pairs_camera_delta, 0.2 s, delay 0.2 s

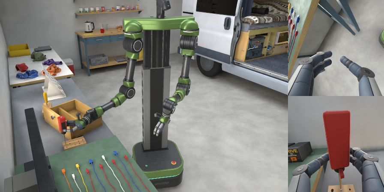R -547 223 1566, -87 25 -42, -48 -38 79, 34, tips 0 -21 141, 12 30 148, -12 30 148. L 96 273 1679, -47 88 -3, 34 21 92, 20, tips 0 19 146, 12 -18 147, -12 -18 147. Base. Camera 1045, -1 -90 -43

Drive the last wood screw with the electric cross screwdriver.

R: position x=+0 y=-13 z=-6 rotation rx=+0.1 ry=+0.1 rz=-0.1 grip=-15 thumb thumb_x=+0 thumb_y=+39 thumb_z=-25 index index_x=+0 index_y=-39 index_z=-16 middle middle_x=+0 middle_y=-39 middle_z=-16 | L: position x=+0 y=+0 z=+0 grip=+1 thumb thumb_x=+0 thumb_y=+0 thumb_z=+0 index index_x=+0 index_y=+0 index_z=+0 middle middle_x=+0 middle_y=+0 middle_z=+0 | base forward=+0 left=+0 turn_left=+0.0
